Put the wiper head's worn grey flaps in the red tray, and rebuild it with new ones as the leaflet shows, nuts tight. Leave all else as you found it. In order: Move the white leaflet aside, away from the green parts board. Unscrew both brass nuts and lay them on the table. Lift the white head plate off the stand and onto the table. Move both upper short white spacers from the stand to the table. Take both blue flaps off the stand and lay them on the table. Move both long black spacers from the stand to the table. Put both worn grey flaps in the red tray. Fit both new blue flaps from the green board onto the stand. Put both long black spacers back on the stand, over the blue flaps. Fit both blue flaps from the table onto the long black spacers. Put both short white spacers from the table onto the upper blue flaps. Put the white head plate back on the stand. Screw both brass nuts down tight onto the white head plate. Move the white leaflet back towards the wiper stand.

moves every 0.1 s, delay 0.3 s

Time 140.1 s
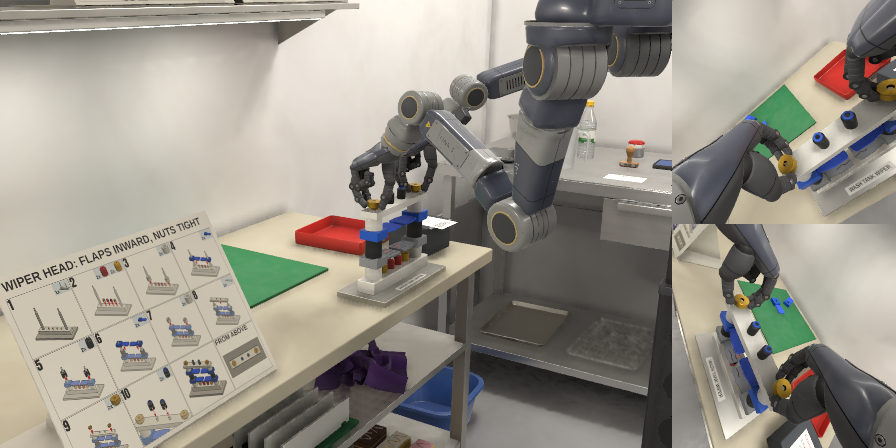C516 R545603691501600500400501492022t516528624i524564625m506566625r490541557l478541552e642531719 L520603654500600501583501445023t514473624i524436625m506435625r490459557l479459552e582594586

R500499501499461500500 L501500501499461499500
R500499500499455500500 L501500501500455499500
R500499500500451500500t497513496r499501500 L501500501500452500500
R500499500500457500500 L501499500499457500500
R499499499499476499500 L501499500499475499500
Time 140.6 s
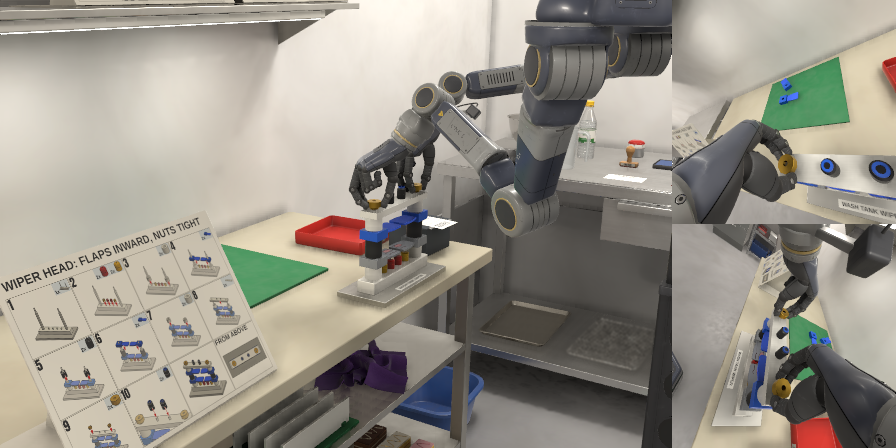C516 R545603692500600501424500435022t516528624i524564625m506565625r490542556l478542551e639543717 L520603654500600501600500505023t515473624i524435625m506435625r490457556l478458551e585589596

R499498499499492499500
R500498499e495495500
Re497496500
hold
hold
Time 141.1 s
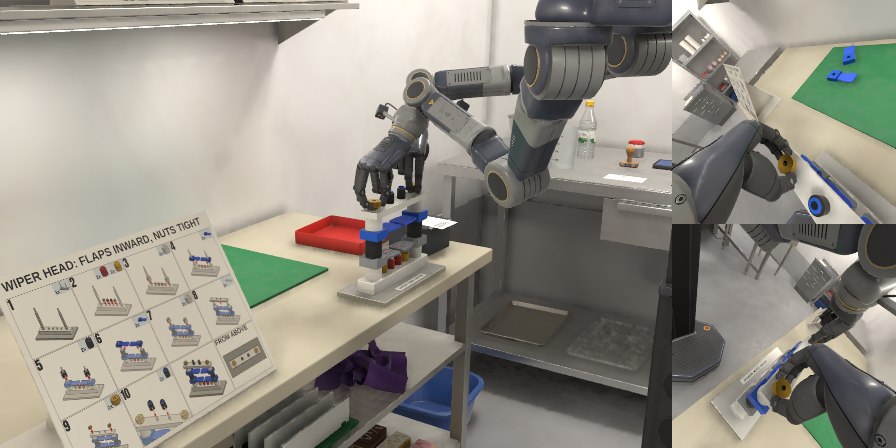C516 R545603692500600500473500404022t516528624i524564625m506565625r490543556l478542551e625545713 L520603654499600501580500560023t514473624i524435625m506435625r490457556l478458551e583579608

R500499499500505500500t498508498i500495499m500495498 L501499500500505500500t502491498i499504499m500505498
R499499499500513500500t499502500i500499500m500499500 L501499500500513500500t500498500i500501500m500501500
R499499500500528499500t500499500i500501500m500501500 L501499500500528500500t500501500i500499500m500499500
R500499500500542499500t501498500i499503500m500502500e535500507 L500500500499542500500t500502500i500498500m500497500
R501499499500546500500t501497500i499503500m500503500 L501500499499546500500t500503500i500497500m500497500
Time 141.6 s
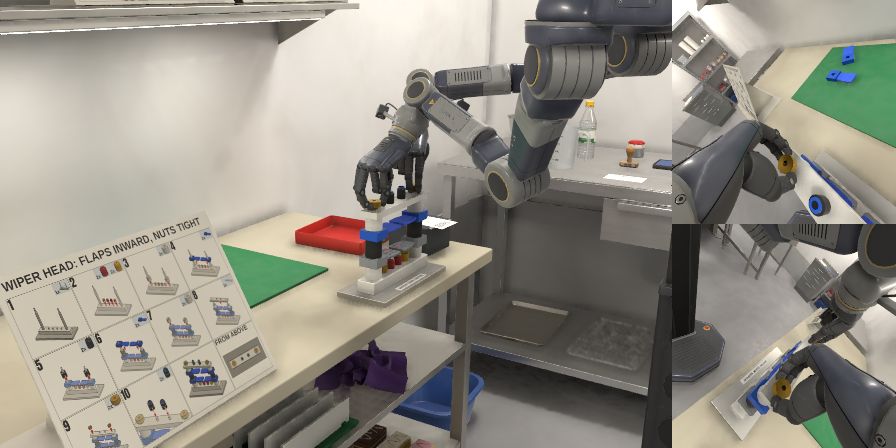C516 R545603692500600500471500404022t515528624i524564625m506565625r490543556l478542551e625544714 L520603654499600501582500557023t515473624i524435625m506435625r490457556l478458551e584580608

R500499499500543501500t501496500i499502500m500503500e528488506 L501499499500543500500
R500499498500539501500t500498500i500502500 L500499498500539500500t500501500m500499500
R500499498500535500500e510488503 L500500498500535500500m500498500r500501501l500500501
R500499498500533500500 L500500498501532500500i500499500r500502504l501502503
R500499498500533500500m500501500r500499501l500499501 L500500498501532500500l501503504
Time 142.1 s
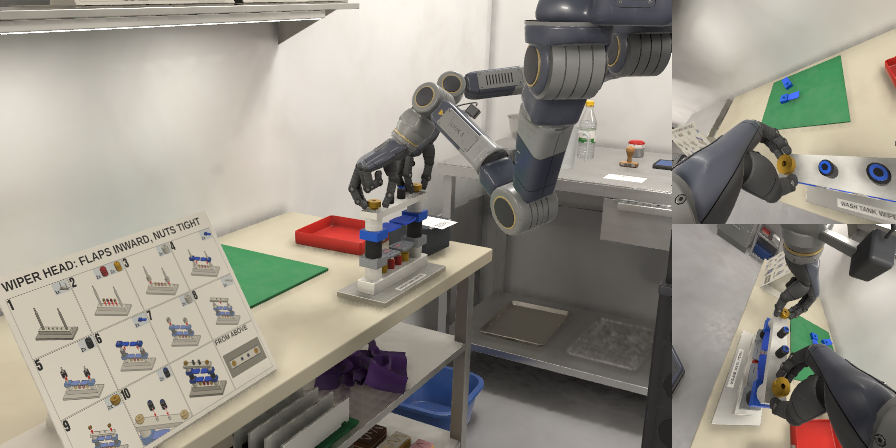C516 R545603692500600500416500446030t516524624i523569626m506569626r490543556l478542551e642542717 L520603655500600500600500491029t515476624i524431625m506431626r490457556l478458551e584590594

R500499498500533500500r500500503 L500500498500533501500r500501507l500501503
R500499498500534500500r500499504l501498505 L500499498500534501500t500501500r500501505l500501502
R500499498500539500500r501497505l501499504 L500499498500538500500r500501504l500500502
R500499499500545500500r500498506l501498504 L500500499500544499500r500500502e483494509
R499500499501549500500l501498503 L500500499500548500500r500500502l500500502
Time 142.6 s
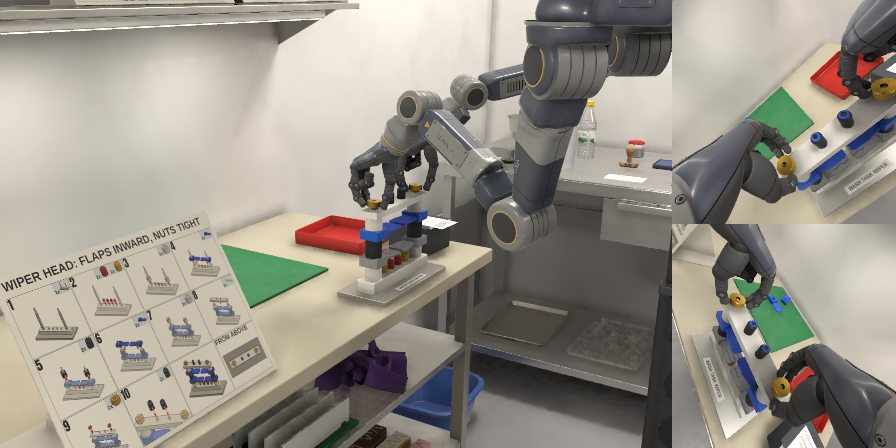C516 R545603692501600500400501507032t516523624i524570626m506570626r490542557l478541551e644538718 L520603654500600500574500433031t515476624i524430625m506429626r490459560l479460555e581594586

R499500499501550500500r500501503l501499503e455518486 L500499499500549500500
R500500499501550499500r500500502 L500499498500550500500l500500502
R501500499500550499500t499500500e452513478 L501499498501550500500r500500501
R501500498500550499500l500501501 L501499498500549500500
R502500498500550499500e458509474 L501499499500549500500l501500501
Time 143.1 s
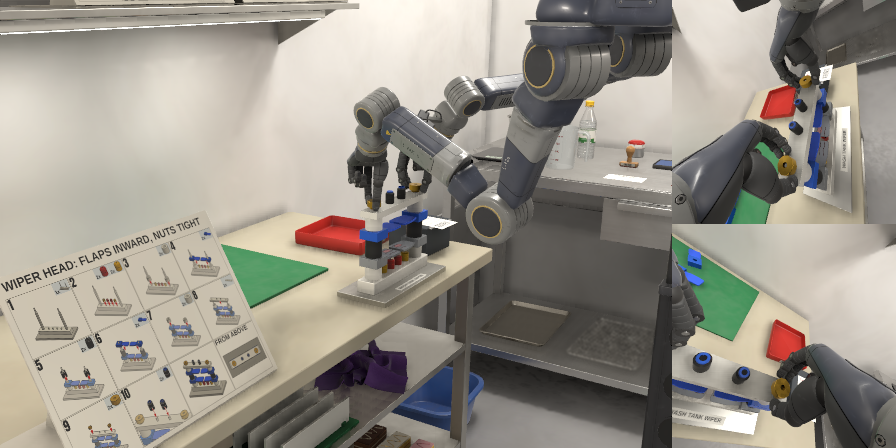C516 R545603692499600499439500579032t516523624i524570626m506571626r490540564l479538558e629550713 L520603654499600500500500400032t515477624i524430625m506429626r490460565l478461557e571590590

R502500498500537498500 L501499499500536500500
R501499498501516499500e486498492 L501499498500516500500
hold
R503499499 L502499499
hold
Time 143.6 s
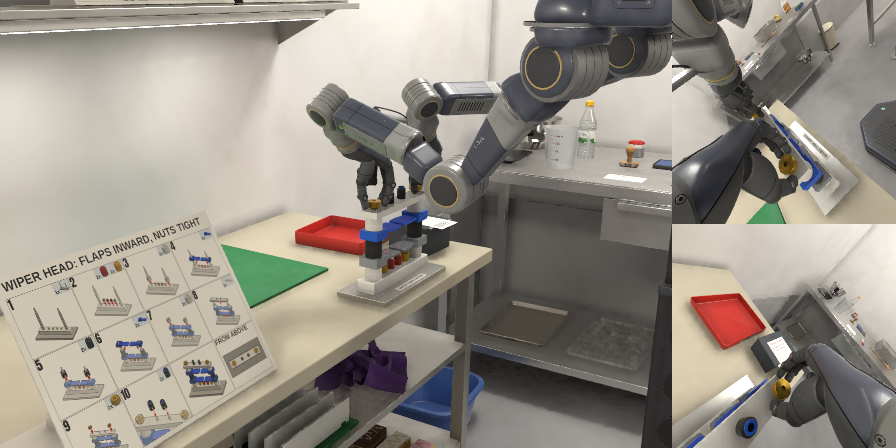C516 R545603692499600500517500599032t515523624i524570626m506571626r490540566l479539559e608556701 L520603654500600501426500433032t515477624i524430625m506429626r490460566l479461559e554579597

Rt500501500i500498500m500498500 Li500501500m500502500
Rt500505500i500494500m500494500 Lt500495500i500505500m500506500
Re498495501
Rt500502500i500494500m500494500 Li500505500m500506500
Rt500499500i500498500m500494500e498492503 Lt500501500i500506500m500501499
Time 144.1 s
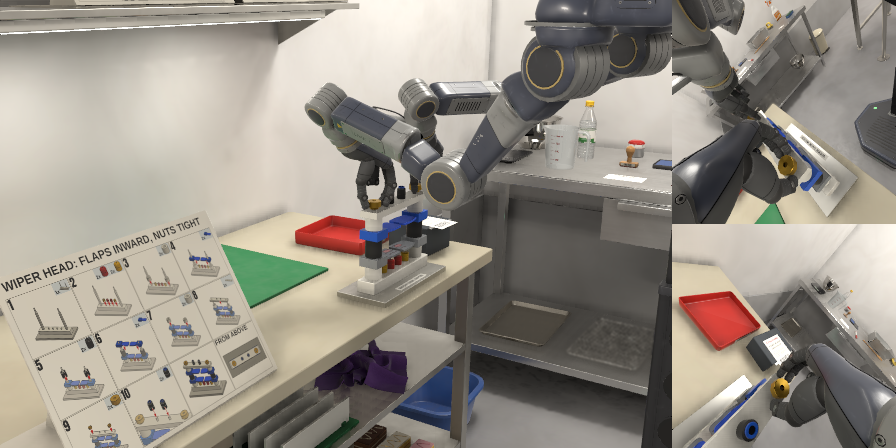C516 R545603692500600500524500597032t515523624i524570626m506570626r490540566l479539559e607555701 L520603654500600500421500438032t515477624i524430625m506430626r490460566l479461559e553578598

R501499499500499500500t501505499i500496499m500497499 L501499499500499500500t501496499i500503499m500503498r500500499
Rt501512497i499495498m500496497r500501498l500500498e498491503 L501499499500498500500t501490498i499504499m500505498r500500497l500500498
R500499498500496500500t501516496i499494498m500496497r500500497 L501499498500496500500t501486497i499504498m500506498
R500499498500493500500t501512497i499495498m500496498l501500497e501489505 L501499498500493500500t501489498i499503499m500504499r500500497l500500497
R501499499500481500500i499494498r500500497 L501499499500481500500t501489498i499505499m500505499r500500497
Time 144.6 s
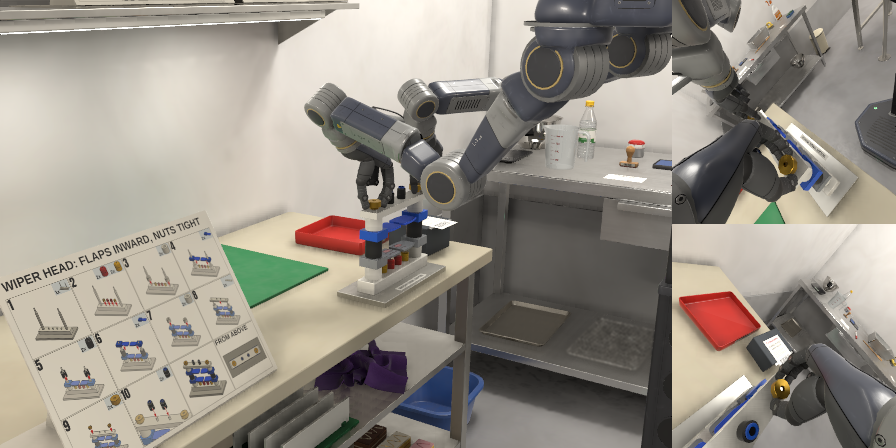C516 R545603692500600500523500597025t515524625i524564626m506564627r490540566l479539559e607552702 L520603654500600500422500438025t515475624i524436626m506435625r490460566l479461559e553578598

R501498500500464500500t501511498i499493498m500494498r500500497l501501498e524486519 L501499499500464500500t502489498r500500497l501499498
R501499500499453500500m500495498l500500498 L502499499501454500500m500506498r500500497l501499498e532522489
R501499500499451500500r500500497l500500498 L502500499500451500500t503488497i499506498r500500497l500499498
R501499499500451500500t501512497l500500498 L501500500500451500500t503487496i499506498m500507497l500500498
R501499499500451501500t501513496i499493498m500495498r500501497l500501498 L501500500500451500500t504485496i499507498r500499497l500500498
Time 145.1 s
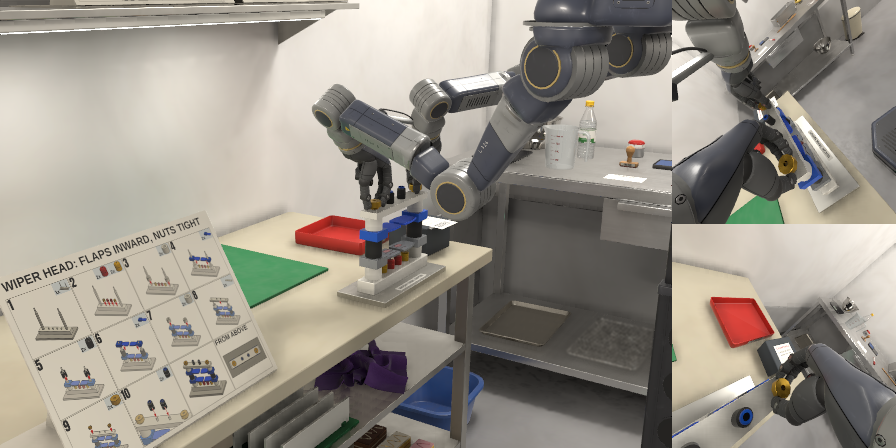C516 R545603692500600500492500600023t515527624i524565625m506564625r490540562l479539556e612546708 L520603654500600500446500416023t514473624i524435626m506435626r490460562l479460556e559583595

R501499499500451501500t501515496i499492498m500494498l500501498e543484512 L501500499500451500500l500499498
R501499498500452500500i499491498r500501498 L502499499500452500500
R501499498499457500500r500501498l500501499 L502499499500457500500r499499499l500499499
R501499499499465500500m500493497l500501499e512476504 L501500500500465500500
R501499499499470500500t500514496r499501499 L501499500500470500500
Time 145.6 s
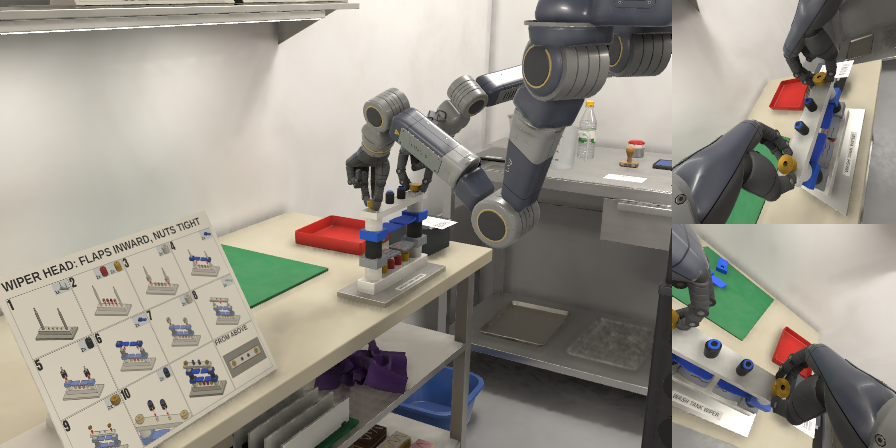C516 R545603692501600500415500552023t515527624i524565625m506564625r490541558l479540552e635539717 L520603654500600500535500407022t514473624i524436625m506436625r491459558l479459552e576593587

R500499499499471500500 L501499500500471500500t504486496r500499499l500500499
R500499499499471500500 L501500500499471500500
R500499499499472500500 L502499500499471500500e507492516
R500499499500471501500t500511497i498491497m500494498r500501499e500539495 L502499500499471500500
R500499499500465501500t500509498i499492498m500495499e492551490 L501500500500466500500
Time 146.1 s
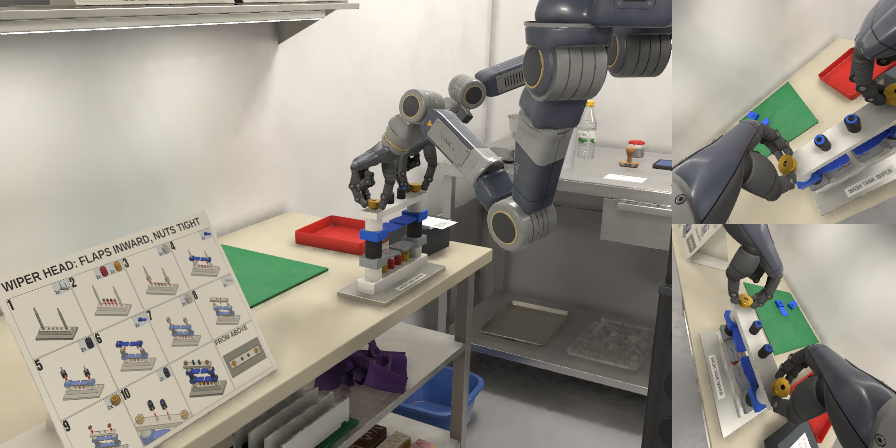C516 R545603692501600501401501486022t515528624i524565626m506565625r490542556l478542551e642528719 L520603654500600501586500450022t514473624i524436626m506436625r490458557l478458551e582594587

R501499499500458500500t500511497m500495498 L501500500500458500500
R501499499500453499500r500501500 L501500500499453499500
R501499499500451500500t500512497m500494497 L501500500499452499500
R501499498500463500500t501510498m500494498 L501499500499464500500
R501499498501483500500 L501499500499484500500
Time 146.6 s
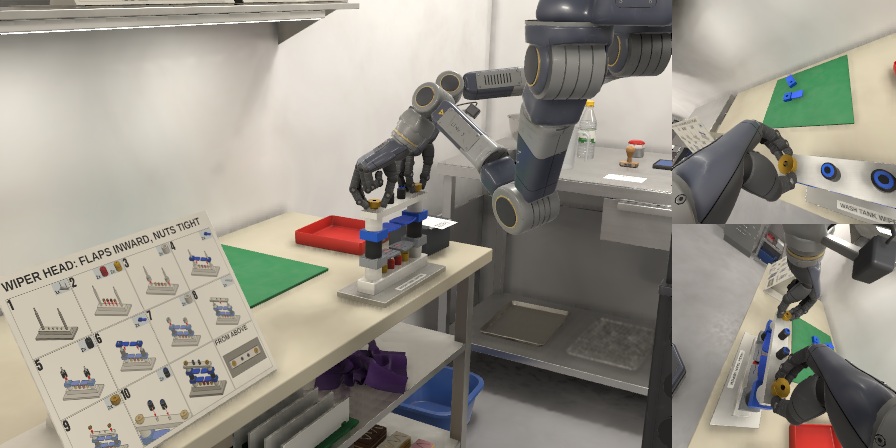C516 R545603692500600500428500430023t515527624i524565626m506565626r490543556l478542551e638545716 L520603654500600502599500512022t514473624i524436626m506436625r490458556l478458551e585588597

R501499499501496500500
Ri498493498m499495499 Lt506485496r500499500
R501499499m499495498 L501499500t505486497
R501499499500503500500t500505499i499497499m500498499 L501499500500503500500t502493499i499503499m500503499
R501499499500508500500t501500500i501500500m501500500e507498503 L501499500500508500500t499500500i500500499m500499500r500501500
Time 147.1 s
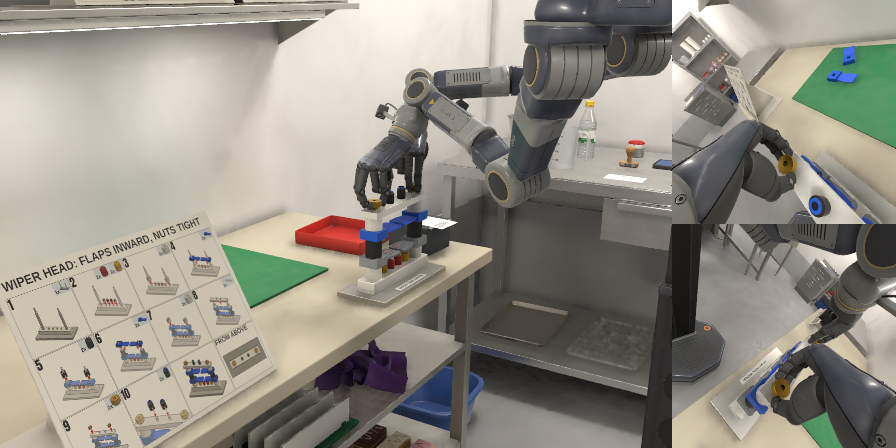C516 R545603692500600500473500404023t515527624i524565626m507564625r490543556l478542551e625546713 L520603654499600501581500559022t514473624i524436625m506436625r490458556l478458551e584579608

R501499500501521500500t500498500i501502500m501502500 L501500500500521499500t499502500i500498500m500498500
R501499499501537500500t501497500i500503500m500503500 L501500500500537499500t499503500i500498500m500497500
R501500499500545500500t501496500i500504500m500503500e538500506 L501499499500545500500t500504500i500496501m500497500
R501499498500545500500t500498500m500503500 L501499498500545501500i500497500
R500498498500542501500t500499500i500502500 L501499498500542501500t500501500
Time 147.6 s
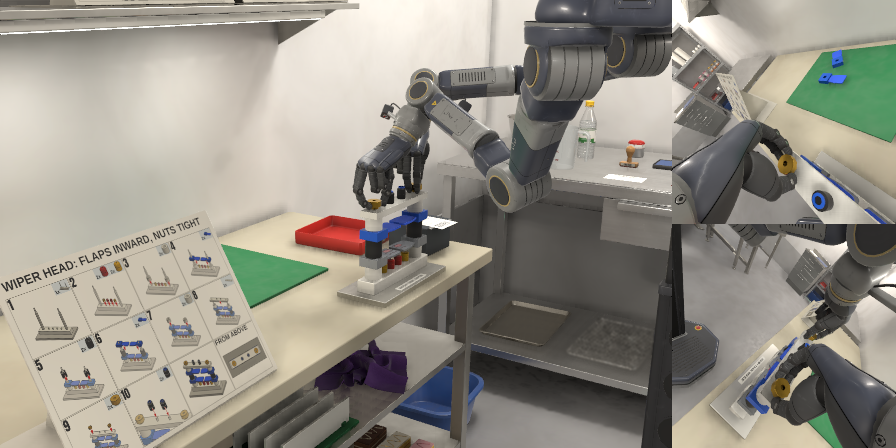C516 R545603692500600500458500409026t514526624i525566626m507566626r490543556l478542551e629546714 L520603654500600501589500546025t514474624i524434625m506433625r490458556l478458551e584582605

R500499498500538501500i500502500r500499501l500500501 L500500498500538500500
R500500498500535500500m500501499r500498504l500499504 L499500498500534500500i500498500m500499500r500500501l500501501
R500500498500534500500i499500499r500499503l500499503e501496501 L499500498501533500500t501500500r500501502
R500499498500534500500m499500499r500499506l501498505 L500500498501534500500t501500500i500499500r500501506l500501504
R500499498500535500500t500501500l500500503 L500500498500535500500r500501504l501501503
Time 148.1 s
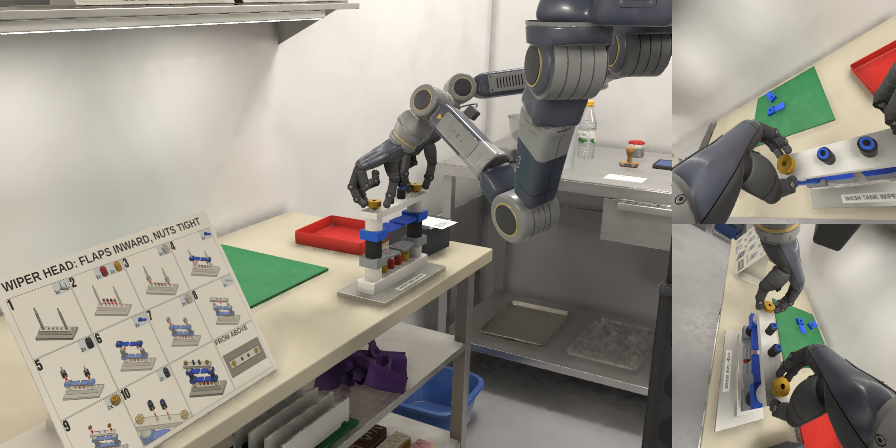C516 R545603692500600500408500461033t515523624i525570626m507570626r490543556l478542551e645542717 L521603654500600500596500474032t514477624i524431625m506431625r490458556l478458551e584592590

R500499499500539500500r500500504l500500503 L501500498500538500500l501501506
R500499499501545500500r500500502l500500502 L501500498500544500500r500500502
R500499499501549500500r500500502e462520489 L500499499500548500500l500501504e479490513
R499500499501550500500 L499499499500549500500r500500502l500500502
R499500499501550499500r500500502l501500501e452515482 L500499499500550500500r500500502
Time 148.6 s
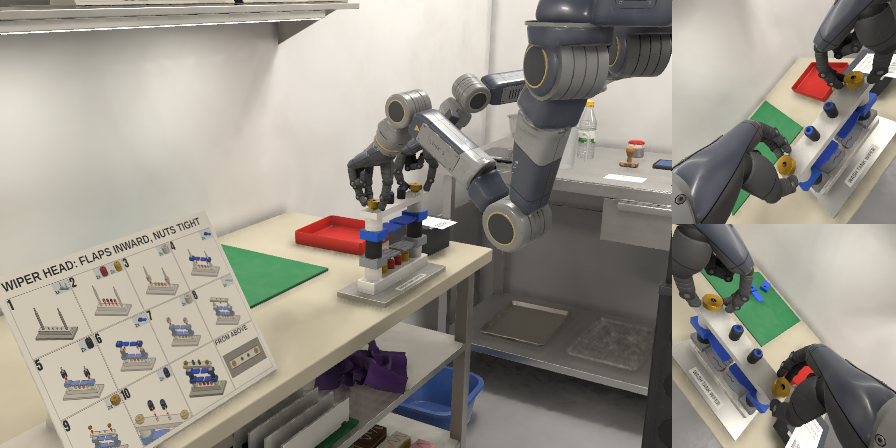C516 R545603692500600499406501533033t515523624i524570625m506571625r490541563l478540557e642546716 L521603654500600500553500416032t515477624i524429626m506430626r490459561l478460555e579594586

R501500498500550499500r500499501 L500499498500550500500
R502500498500550499500r500499501e455512475 L501499498501549500500r500500502
R502500498500550499500l500499501e457506475 L501499499500549500500r500500502
R502500498500539498500e467497483 L501499499500538500500
R502500498500518498500 L501499498500518500500
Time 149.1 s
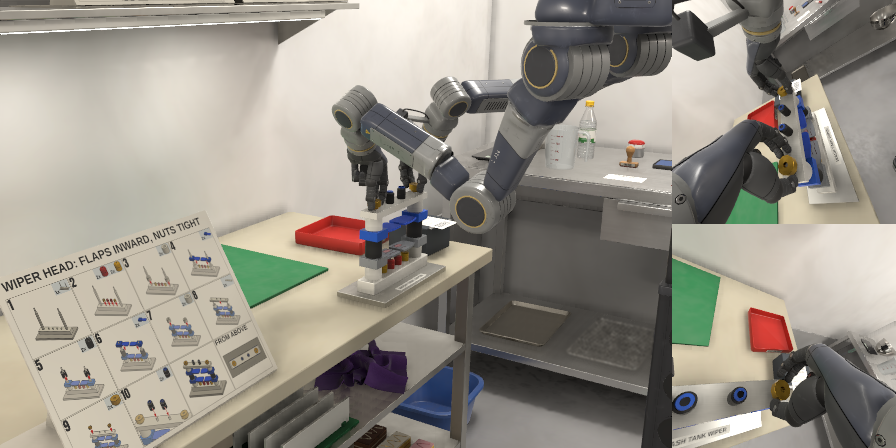C516 R545603692499600500471500596033t515523624i524570625m506571625r490541566l479540559e620556707 L520603654499600500464500407032t515477624i524429626m506430626r490459564l478461559e564586594

hold
R502499499500500500500 L502499499500500500500
R502499499
hold
R500500499t500505500i500496500m500496500 Lt500495500i500506500m500506500
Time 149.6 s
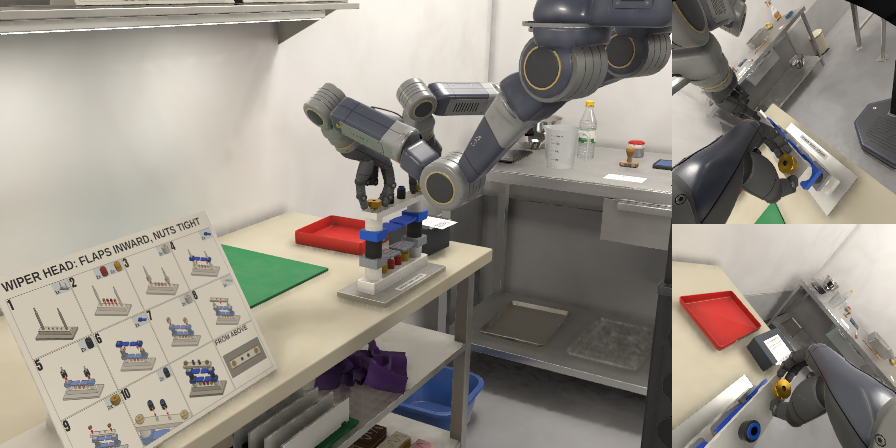C516 R545603692500600500524500597032t515523624i524570625m506571625r490540566l478539560e607557700 L520603654500600500421500439032t515477624i524429626m506430626r490459566l478461559e553578598

Re498494502
Rt500505500m500496500 Lt500495500i500506500
Rt500499500i500496500m500496500e498491503 Lt500501500i499501500m500506500
R502499499500499500500i500496500m500496500 L502499499500499500500t500496499i499503499m500503499
Rt501502499i500501500m501500500e498491503 L501499499500498500500t501490498i499505499m500504498r500500498l501500498
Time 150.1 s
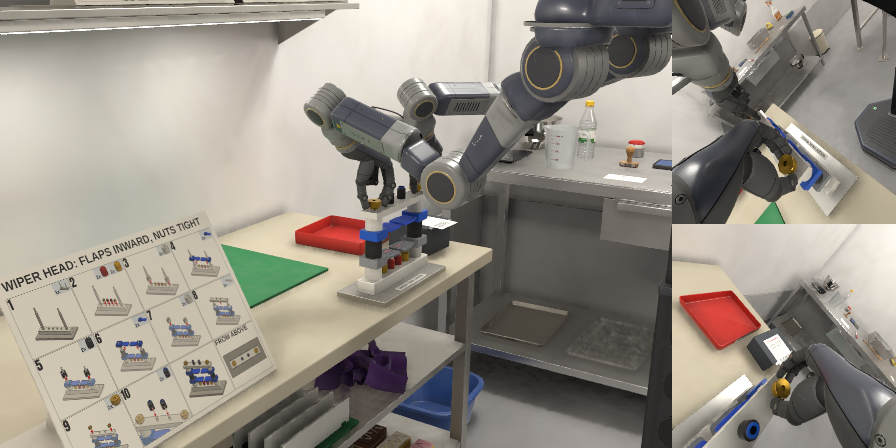C516 R545603692500600500524500597027t515526625i524568625m506568625r490540566l478539560e607556701 L520603654500600500421500438025t515474624i524433626m506434626r490459566l478461559e553578598

R500499499500497500500t501510498i500500499m500500499r500500499l501500499 L501500499500496500500t501488497i499505498r500500497
R500499498500493500500t501515497i499497499m500498499r500500497l501500497e501490505 L501499498500494500500m500504498l501500497
R501499499500482500500t501517496i499494499m500494498 L501499499500483500500i499506498m500505498r500500497
R501499501500466500500t501514497r500500497e523486519 L501499500500465500500t503490498r500500497l500500498
R501499501500455500500t501514496i499493498r500500497l501501497 L502499500500454500500l500500498
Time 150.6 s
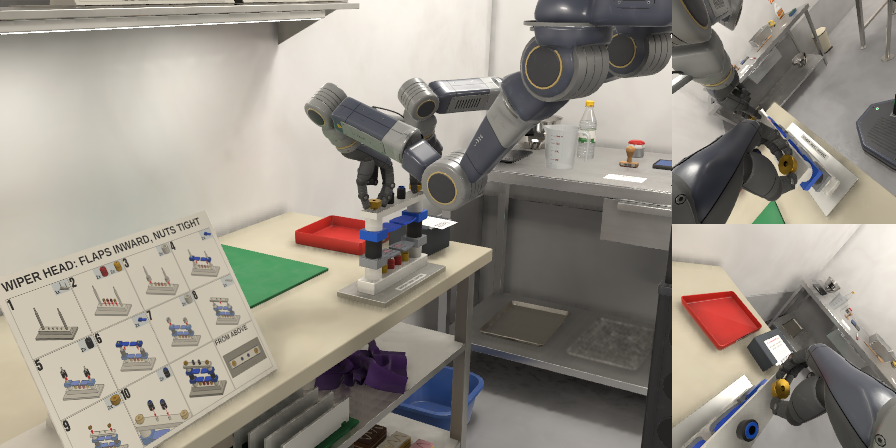C516 R545603692500600500521500598025t515526624i524566625m506566625r490540566l478539560e607552702 L520603654500600500423500436023t515473624i524435626m506436625r490459564l479460558e554578598

R501499500500451501500 L502499500500451500500t502489498r499500497l500500498
R501499500500450501500r500500497 L501499499500451500500t503487497i499507499m499506498l500499498e534518486
R501499500500450500500i499495499r500500497l500500498 L501499499500451500500t503485496m499507497r500499497l500499498
R501499500500451500500 L501500499500452500500i499508498l500499498
R500499500500452501500t499514496r500501497l500500498e535481509 L501500499500453501500r500499498l500499498
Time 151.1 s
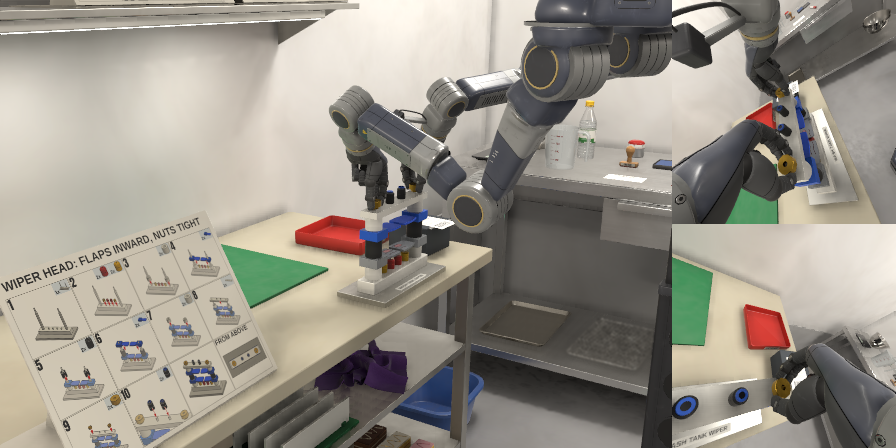C516 R545603692500600500458500591022t515528624i524565625m506565625r490540561l479540555e621545712 L520603654500600500478500402022t514473624i524435625m506436625r490460560l479460554e566588592

R500499499499456501500 L501499500500457501500
R500499499499463501500 L501499500500464500500r499499499l500499499
R500499499500468501500i499493498r499501499l500501499 L501499500500468500500
R500499500500470500500 L501499500500470500500
R500499500500470500500 L501499500500470500500
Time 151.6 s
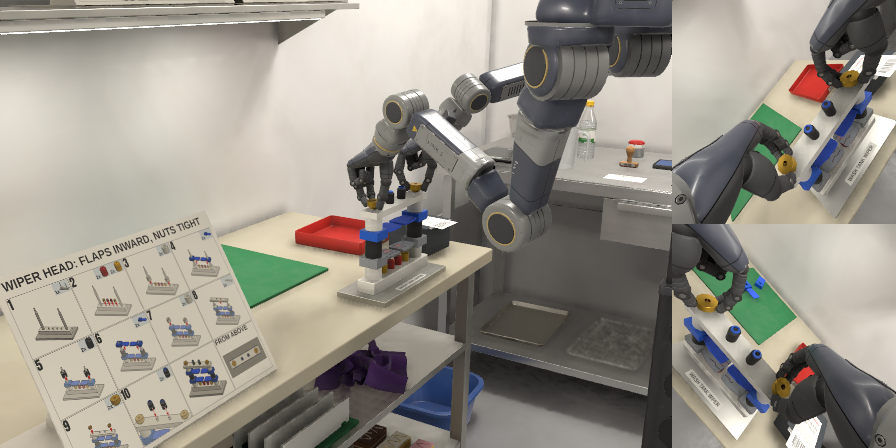C516 R545603692501600500403501524022t516529624i524566625m506566625r490540558l479540552e641535718 L520603654500600500562500422021t514472624i524436625m506436625r490459557l478459551e580594586

R500499500500470501500i499494498r500502499l500501499 L501499500499470500500
R500499499499470501500 L501499500499470500500
R500499499500464500500e488532494 L501499500499465500500t504485496m500507498r500499499
R500499499500456500500 L501500500500457500500
R500499499500451500500 L501500500500452499500e502474537
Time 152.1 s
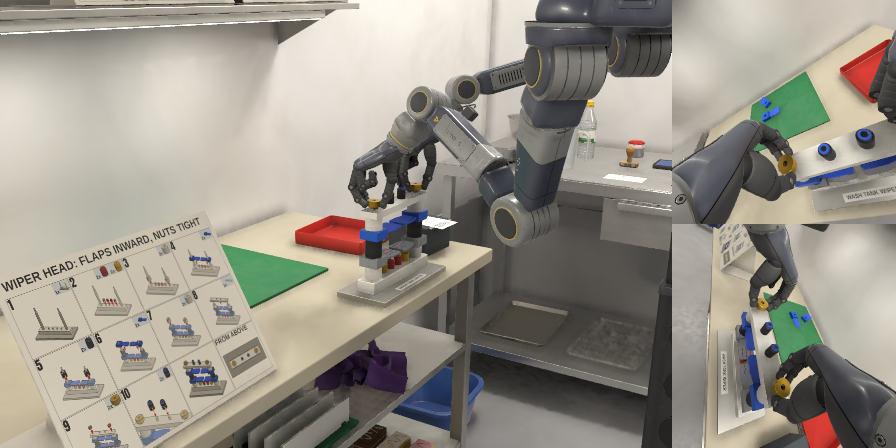C516 R545603692501600500406501466022t516529624i524566625m506566625r490542557l478541551e643533719 L520603654500600501595500470021t514472624i524436625m506436625r490458556l478458551e584592590

R500499499500450500500 L501499499500451499500
R500499498499465500500 L501499500499465500500
R500499498500485499500 L501499500499485500500
Rt498513496m499493497
hold
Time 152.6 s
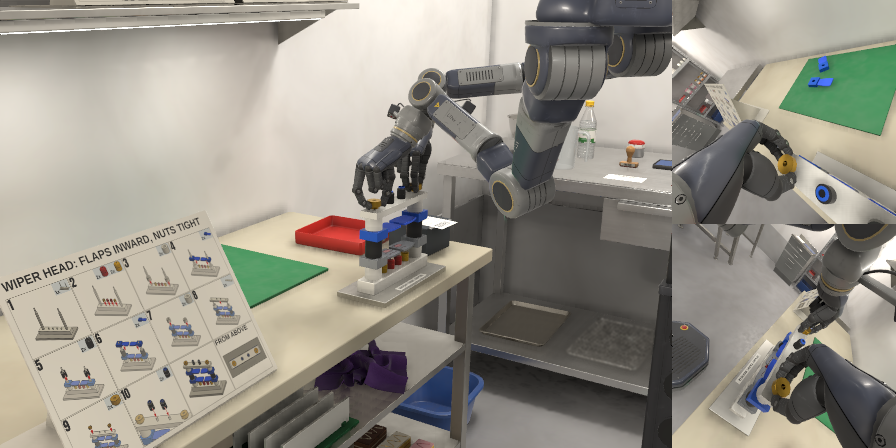C516 R545603692499600500460500408022t516529624i524566625m506566625r490543556l478542551e628543715 L520603654500600501588500548021t514472624i524436625m506436625r490457556l478458551e585582606

R500499498500500500500
hold
R500499498500502500500t499509498i500496499m500496499 L501499500500502499500t503491498i499505499m500505498
R500499498500506500500t500502500i500499500m500499500 L501499499500507499500t501498500i500501500m500501500
R500499499500514500500t500499500i500501500m500501500e512498504 L501500499500516500500t500501500i500499500m500499500
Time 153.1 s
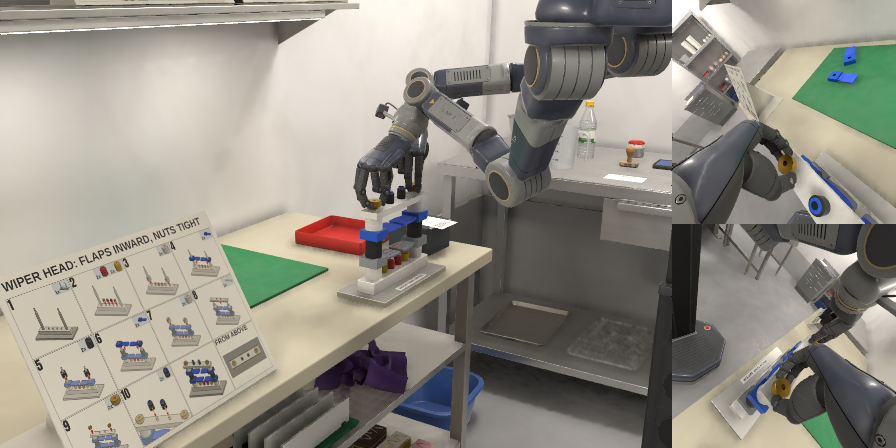C516 R545603692500600500473500404022t515529624i524566625m505565625r490543556l478542551e624544714 L520603654499600501580500560021t514472624i524436625m506436625r490457556l478458551e584579609

R500499499501530500500t500498500i500503500m500503500 L501500500500531500500t499502500i500498500m500497500
R501500499501543499500t500498500i500503500m500504500 L501500500500543500500t499503500i500497500m500496500
R502499498500545500500e534493506 L501499499500545500500t499504500i500496500m500497500
R501499497500542501500t500498500m500501500 L500499498500542500500t500502500
R500499498500538501500t500498500m500501500r500499502l500499501 L500499498500537500500m500498500r500501502l500501501
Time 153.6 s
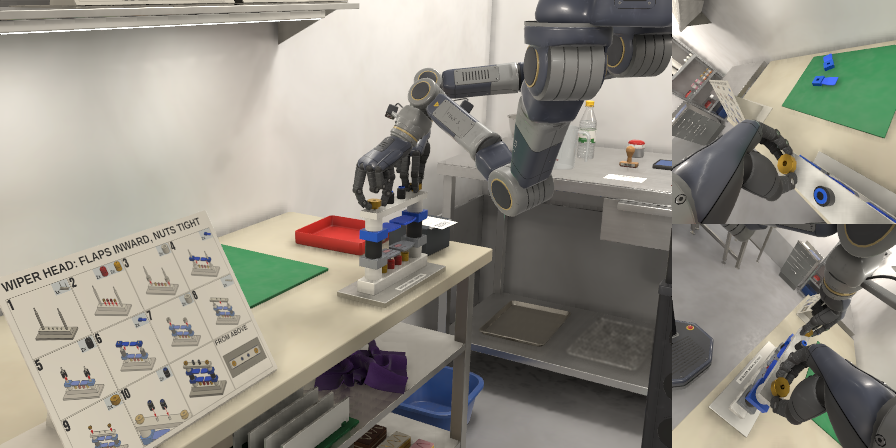C516 R545603692500600501450501414026t515527624i524568625m505567625r490543556l478542551e631543715 L520603654500600501593500537025t515474624i524434626m505433626r490457556l478458551e585584603

R500500498500534500500i499500500r500498506l501498505 L500500497500533501500t501500500r500503503l501502505
R500499499500532500500m501501500r500499504l500499504 L500500498500531501500i499500500r500502506l500501503
R501499498500531500500i500501500r500499503l500499503e499495501 L500500498500531500500m501500500r500501504l501501506
R501499498500532500500r500498504l501498503 L500500498500532500500
R500499498500533500500l501498503 L500499498500533500500r500500502l501501504
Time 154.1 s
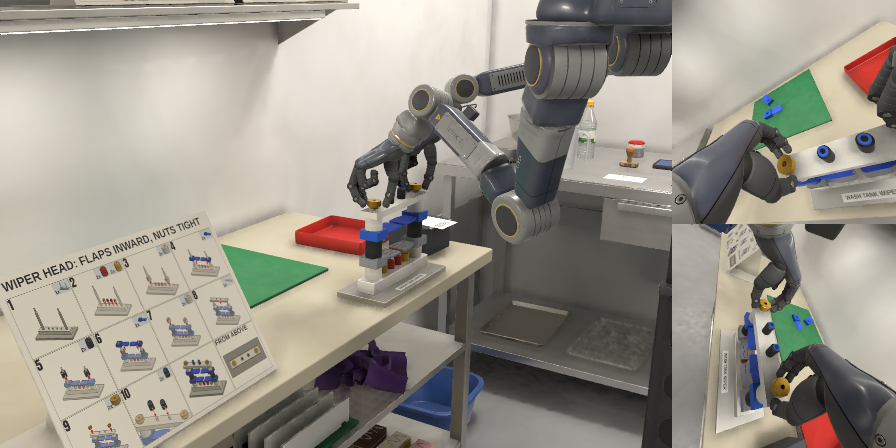C516 R545603692500600501404501472031t515524624i524570625m506570625r490542558l478540552e644536718 L521602654500600500593501463032t514477624i525430626m505430626r490459557l478459552e584592589

R499499498500538500500 L500499498500537500500r500500502
R499500499500545500500r500500502e474523493 L500500499500544500500r500500502
R499500499501549500500l500501501 L500500499500548500500r500500502l500500501
R500499499501550500500r500501501e455518486 L500500498501549500500r500500502e474486517
R500500499501550499500r500501501l500501501 L500500498500550499500r500500502
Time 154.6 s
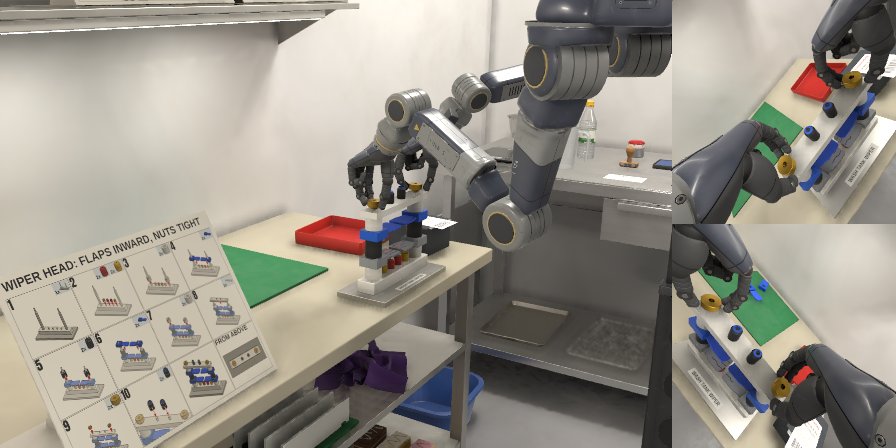C516 R545603692501600500406501535032t515524624i524570625m506570625r490539564l479538558e640540717 L520603654499600500552500415032t515477624i524430626m506430626r490460563l479461559e579593586

R501500499500550499500e453515478 L501499499500550500500
R502500499500550499500l500500501 L501498499500549500500
R502500498500550499500e458506476 L501499499500549500500
R502500498500537498500e469496484 L500499498500536500500
R502499498501516498500 L500499498500516500500
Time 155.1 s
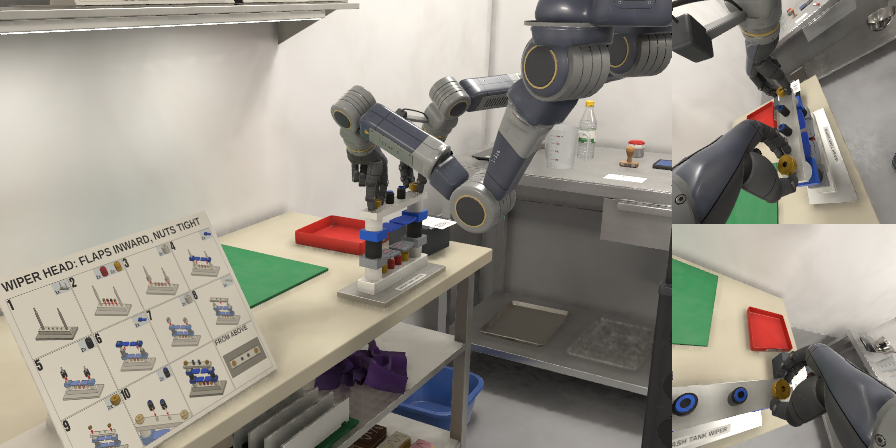C516 R545603692499600499472500596032t515524624i524570625m506570625r490540566l478539559e618550709 L520603654499600500462500407032t515477624i524430626m506430626r490460566l478461560e564586594

hold
R502500498500500500500 L503499499
hold
hold
R500499500t500506500i500496500m500495500e498495501 Lt500495500i500506500m500506500
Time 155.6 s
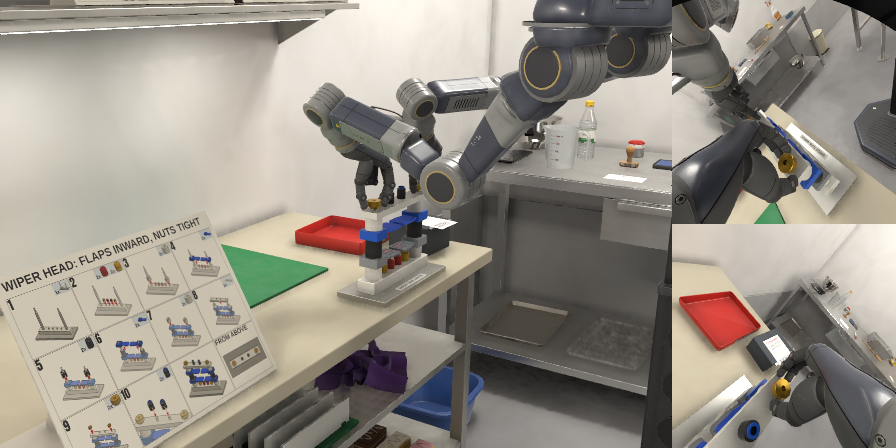C516 R545603692500600501524499597032t515523625i524570625m506570625r490540566l478539560e606551702 L520603654500600500421500439032t515477624i524430626m506430626r490460566l478461560e553578598

Re498492502
Ri500496500 Lt500495500i500506500m500506500
Rt500500499i500496500 Lt500501500i500502500m500506500
R502500499500499500500i500496500m499500500 L502499499500499500500t500496499i500504499m500503499
R501500499500498500500i500496500 L501499499500497500500t501490497i499506498m500505497r500500498l501500498
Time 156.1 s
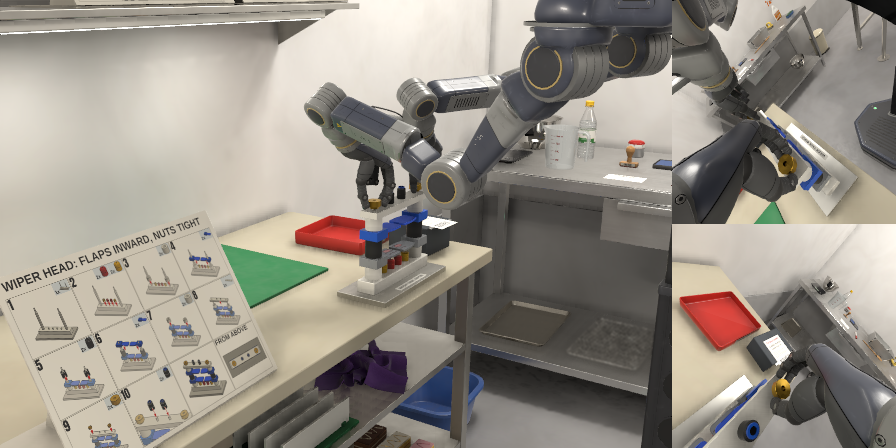C516 R545603692500600500524500597027t515526625i524568625m506567625r490540566l478539560e606550703 L520603654500600500421500438025t515474625i524434626m506434626r490460566l478461560e554578598

R501499499500495500500t500505500i499500500m500498500 L500500499500495500500t501485496i499507498m500505497r500500497
R501499498500489500500t501510498i499499499m500496498r500500498l501501498 L501499499501490500500t501488497i499505498l501500497
R501499499500474500500t500509499m500497499r500500497e516491513 L501499499501474500500i499506498r500500497
R501499500500459500500i499497499m500497499l501501497 L501499499500458500500r500500497l501500498
R501499500500452500500t500508498i499496499m500496499r500500497e537484523 L502499499500452500500t502488498l500500498
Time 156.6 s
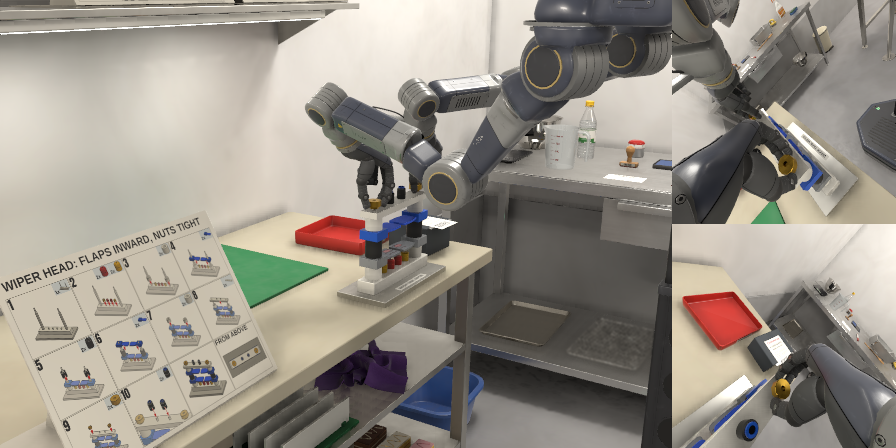C516 R545603692500600500520500598025t515525624i524564625m506566625r490540566l478539560e607549703 L520603654500600500424500435023t515473624i524435626m507436625r490460564l479461558e554578598

R501499500500450500500t500510497m500495498r500500497l500500498 L502499499500451500500t503487497i499507498m499506497r500500497l500500498
R501499500499450500500t499511497i500495499l500500498e545482519 L501499499500451500500t504485496i499508498m499507497l500500498
R501499500499451501500t499513497m500494498r500500497l500500498 L501499500500451500500t504485496m499508497r500499497l500499498
R501499500500452501500t499514496i500494498l500501498e539479511 L501499500500452500500l500499498
R501499499500453500500r500501497l500501498 L502499500500453500500r500499498l500499498
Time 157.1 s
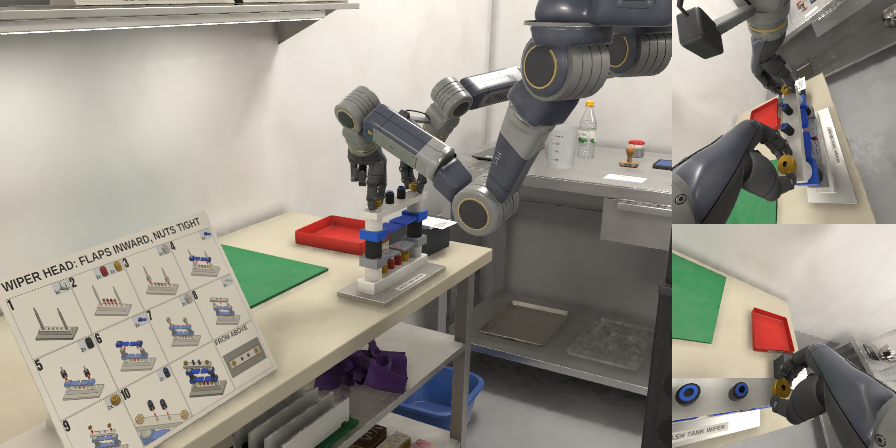C516 R545603692501600500449500586023t516527624i523565625m506566625r490540562l479540556e623543713 L520603654500600500488500401022t513473624i524435625m507435626r490460560l479460555e568589591

R501499500499460500500l500501498 L501499500500460500500r500499499l500499498e517502501
R501499500499467501500m500493498r500501498l500501498 L501499500500468500500
R501499500499471501500 L502499500500471500500
R500499500500472501500 L502499500500472500500r499499499
R500499500500472501500t498512497r499501499l500500499 L501499500499472500500
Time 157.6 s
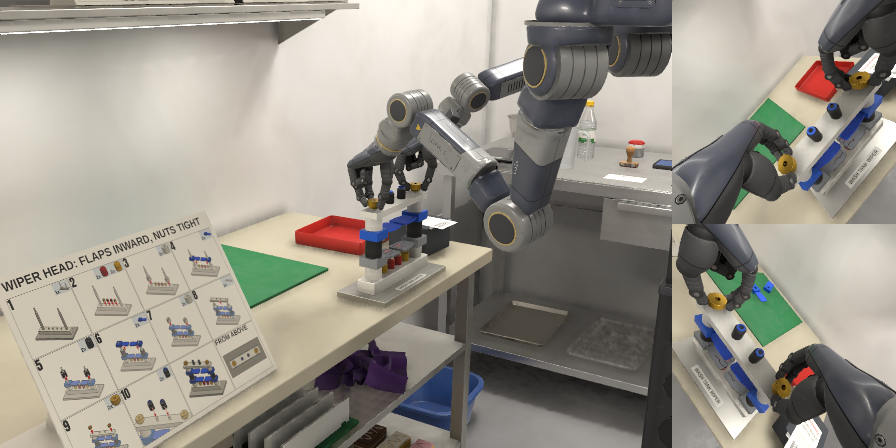C516 R545603692502600501403501522022t516529624i524565625m506566625r490541558l479541553e640531719 L520603654500600501563500423022t514473624i524435626m506436625r490459557l478459552e581594586

R500499500499472500500 L501499500499472500500
R499499500499471500500e498535496 L502499500499471500500
R500499500500464500500e487538493 L501499500499464500500
R500499500500455500500 L501499500500456499500
R500499499499451500500 L501500500500451499500
